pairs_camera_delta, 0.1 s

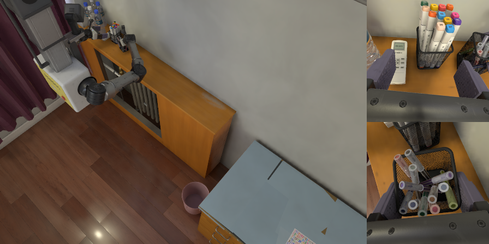R -464 -631 2238, -42 -14 90, 81 -50 30, 79. L -636 -708 2235, 71 -32 63, 64 66 -39, 94. Base. Camera 2597, 1 -52 -85

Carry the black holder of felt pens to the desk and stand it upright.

R: position x=+2 y=+4 z=-3 rotation rx=+0.0 ry=-0.1 rz=+0.0 grip=-6 | L: position x=+0 y=+0 z=+0 | base forward=+0 left=+0 turn_left=+0.0
